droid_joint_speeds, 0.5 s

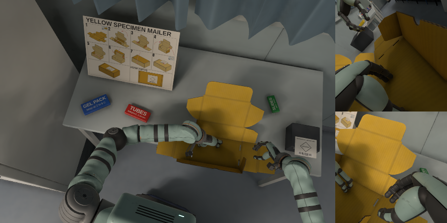R joints 36 71 -32 100 109 -59 37, 500 -267 907, -21 49 -85, 97 23 -11, 22, tips 13 22 105, 18 56 106, 3 57 106. L joints 61 21 -60 83 74 -64 15, 481 -81 814, 0 0 -100, -37 93 -1, 68, tips 12 0 105, 17 -79 106, 3 -81 105. Torso joints 240. Base. Camera 130 -23 2070, 33 13 -94, 37 -93 0

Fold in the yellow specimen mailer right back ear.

[0.60, -0.63, -0.21, -1.55, 0.61, -0.80, -0.50, 0.65, 0.000, -0.003, 0.000, 0.000, 0.003, 0.000, 0.000, 0.004, 0.000, 0.00, 0.00, 0.00, 0.01, 0.00, 0.00, 0.01, 0.15, 0.000, 0.000, 0.000, 0.000, 0.000, 0.000, 0.000, 0.000, 0.000, 0.000, 0.000, 0.000, 0.000]
